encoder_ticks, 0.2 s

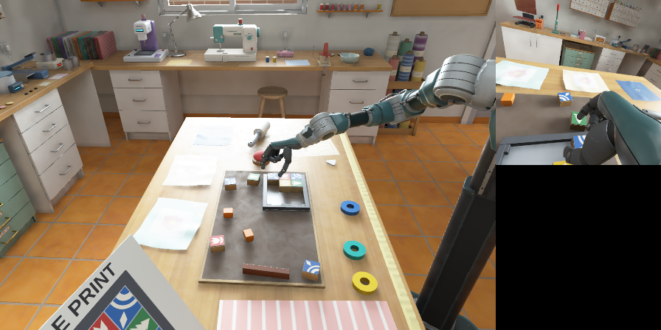R joints -52 26 54 116 20 -48 74, 222 -612 87, 43 -10 -90, 13 -98 17, 32, tips 15 15 124, 15 79 125, 6 43 74, -10 40 66, -21 39 60. Torso joints 777. Base. Camera 1010 -97 702, -66 -52 -54, -61 79 -2
1456,2347,2658,3370,2275,1502,2894,32,15,15,124,15,79,125,6,43,74,-10,40,66,-21,39,60,777,0,0,2048

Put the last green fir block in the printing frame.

1418,2380,2688,3315,2444,1585,2718,32,15,15,124,14,79,125,6,43,73,-10,40,66,-21,39,59,777,0,0,2048
